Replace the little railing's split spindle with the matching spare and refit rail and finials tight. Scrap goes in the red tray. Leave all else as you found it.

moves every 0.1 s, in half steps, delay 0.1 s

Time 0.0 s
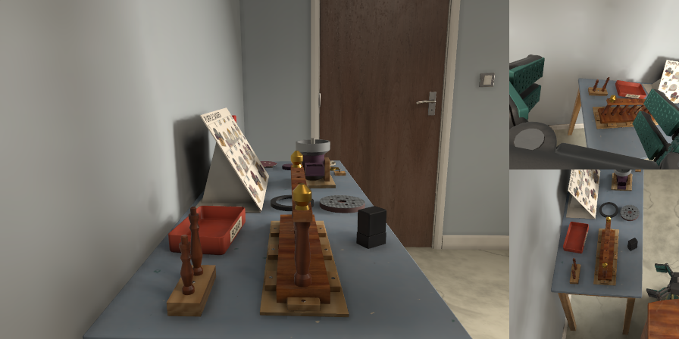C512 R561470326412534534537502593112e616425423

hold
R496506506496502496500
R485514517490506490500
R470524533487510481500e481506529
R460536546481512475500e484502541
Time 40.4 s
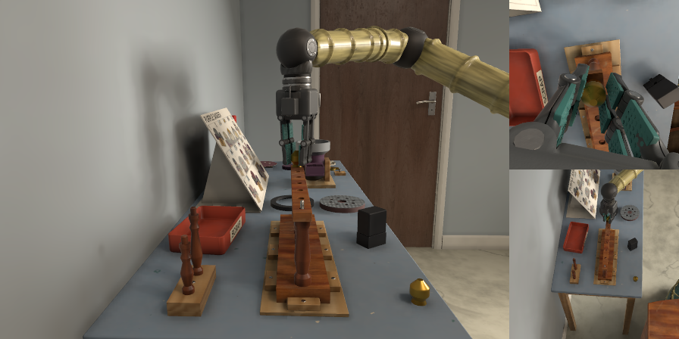C512 R518538458500600499587499451025e609474537

hold
R500498500500498500500
R500498498502468500500
R500498498502426500500
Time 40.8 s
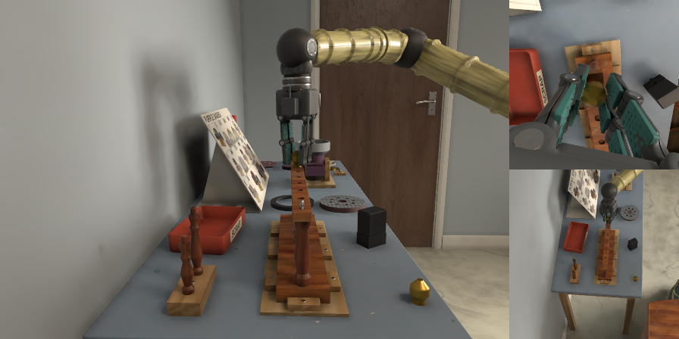C512 R518538458500600500591500459025e609475537

R500498498500402500500e491528512
R502498498500396500500
R500498498500394500500
R502498498500396500500e492528510
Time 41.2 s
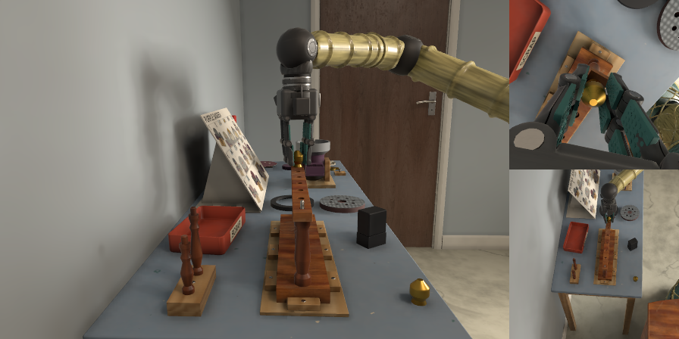C512 R518538458500600500594500534025e607481539

R502498498500394500500
R502498498500394498500
R502498498500396498500
R502498498500396498500e490528508
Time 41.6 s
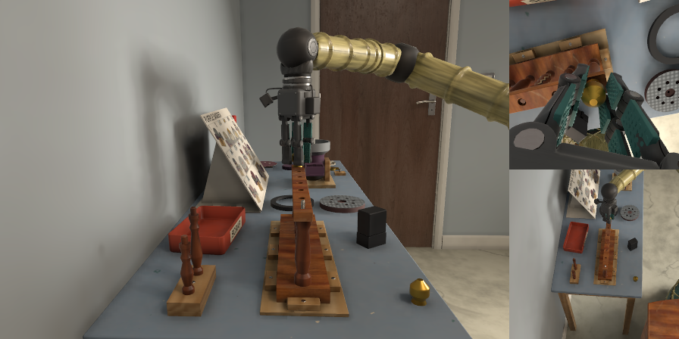C512 R518538458500600500541500591025e605486540

R502498500500396498500
R502498500500394498500
R502498500500394500500
R502498502500396500500e494524506
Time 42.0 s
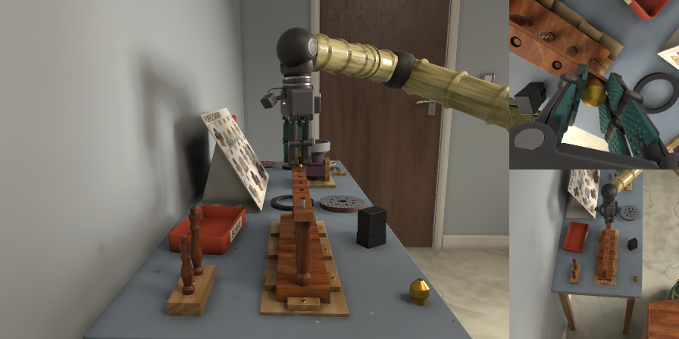C512 R518538457500600500463500593025e603490541

R502498502500396498500
R500498502500394498500
R500498504500396500500
R502498504500396500500e494522504
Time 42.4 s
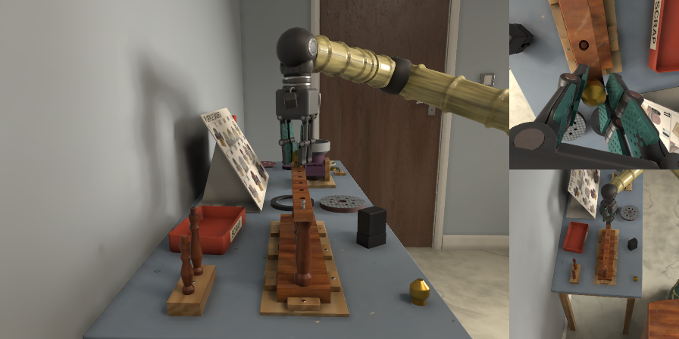C512 R518538457500600500412500547025e602494542

R502498504502396500500
R500498504502396500500
R500498504502398500500e494518502
R500498504502400500500
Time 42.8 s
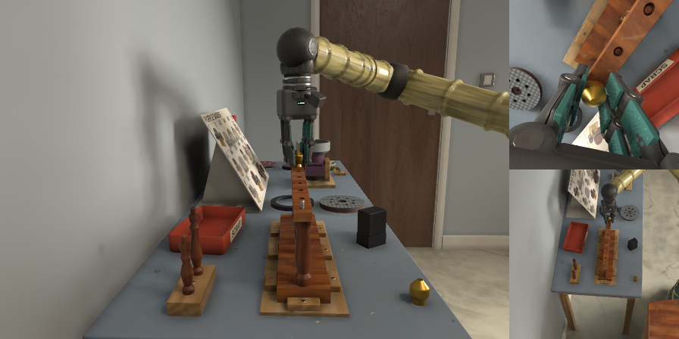C512 R518538457500600500404500471025e601498543

R500498504500400500500
R500498504500402500500
R500498502502400500500e494520502
R498498502502400502500
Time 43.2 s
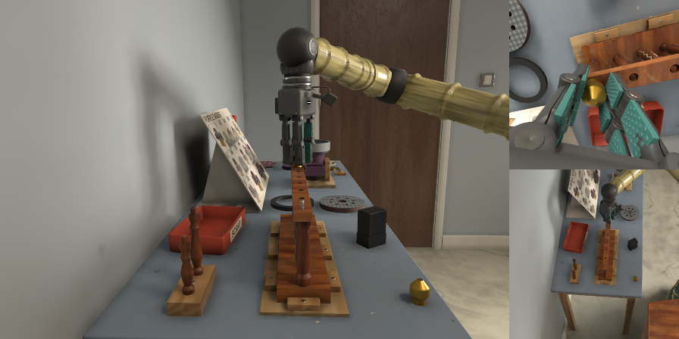C512 R519538458500600500451500413025e600501543

R498498502500400500500
R500498500500400500500
R500498500500400500500
R500498500502404500511e494516500
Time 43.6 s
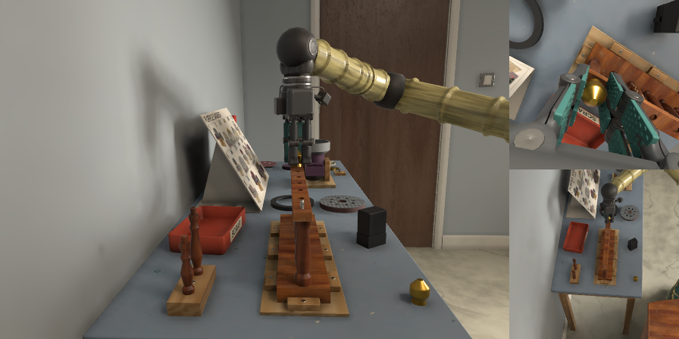C512 R518538458500600500524500403025e599505543

R500498498502434500500
R500500498500478500500
R500500498500530500500
R502498500500576500500
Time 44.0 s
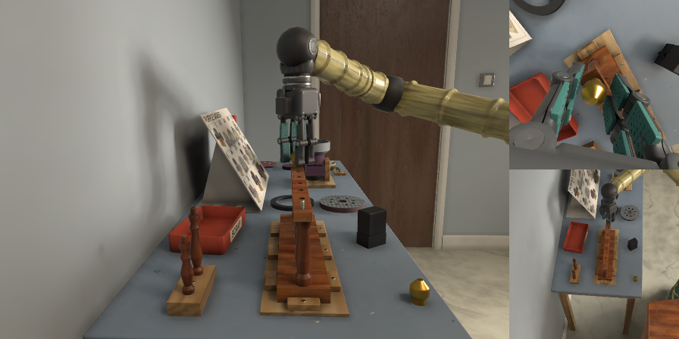C512 R518538458500600500551500414036e598507543

R500498498500596500500
R500500498500600500500e504490500
R500500500500600500500
R500500500500600500500
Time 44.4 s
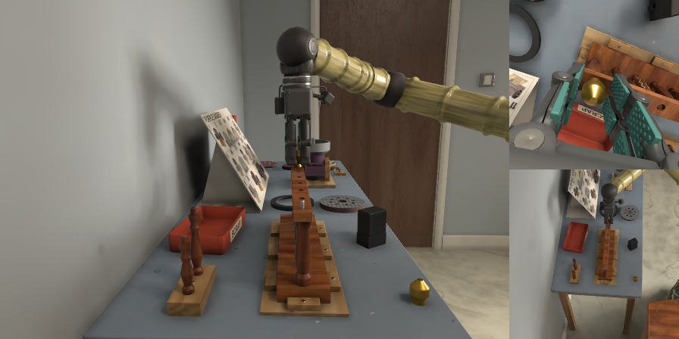C512 R518538458500600500488500401036e599504543

R502498500500600502500
R500498498500602502500e506486500
R500498500500604500500
R500500500498606500500
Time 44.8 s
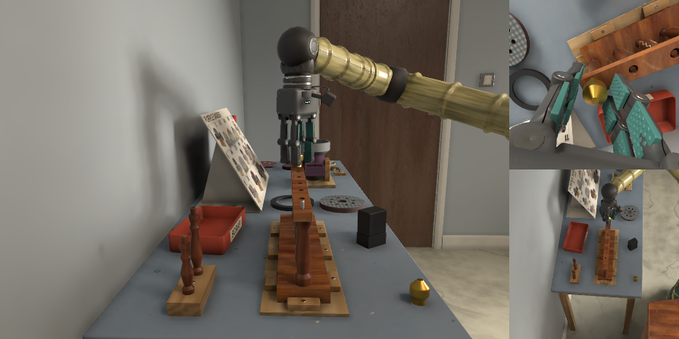C512 R518537458500600500422500437036e600501543

R500498498500604500500e506486500
R502498498500604500500
R500500498500604500500
R500500500500604500500
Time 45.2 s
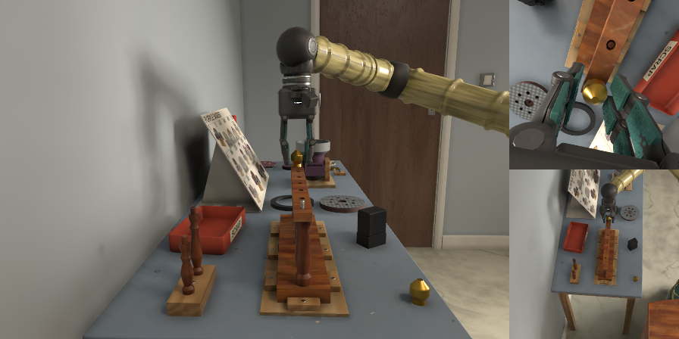C512 R518538458500600500401500512036e601497542

R500498500500606502500e506486498
R500498500500606502500
R502500500500604500500
R500498498500604500500
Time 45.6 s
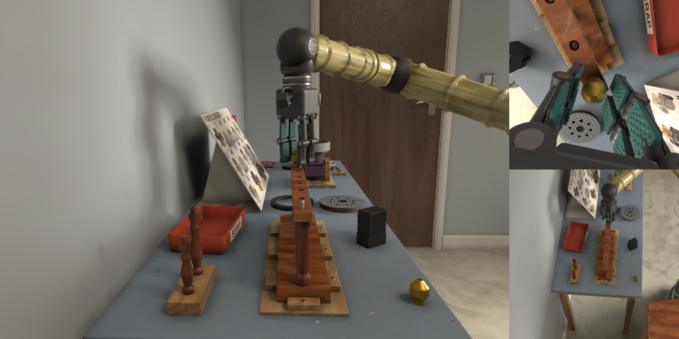C512 R518538458500600500447500585036e603492542

R500498498500604500500e506484498
R500500498500604500500
R500500500500604502500
R500498498500604502500
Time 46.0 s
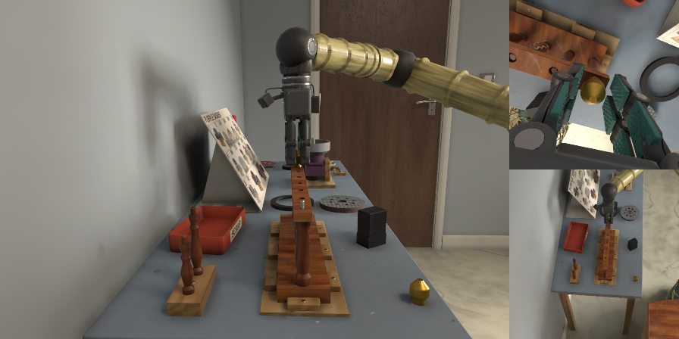C512 R518538458500600500523500597036e605487541

R502498498500606500500e508480496
R500500500500604500500
R500500500500604500500
R502498500500604502500e510478494
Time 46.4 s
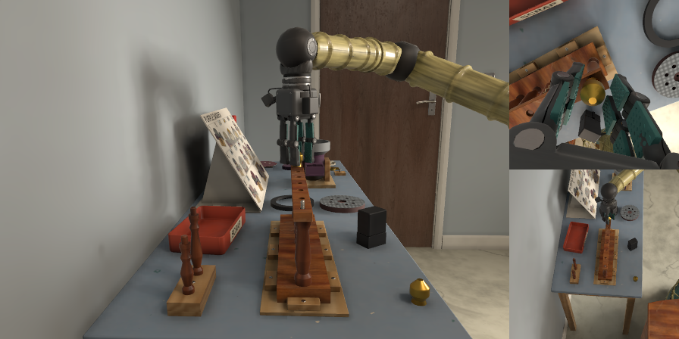C512 R518538458500600500586500552036e606482539

R500498500500604502500
R500500500498606500500
R500498498500606500500
R500498498500594500483e506476490
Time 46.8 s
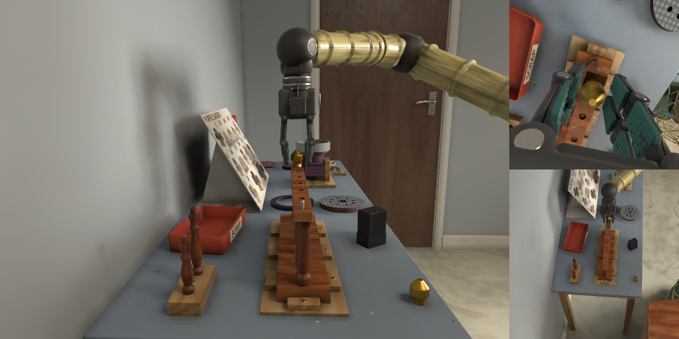C512 R518538458500600499599500484036e608478538

R500498498500558500500
hold
hold
R500500500500500500500
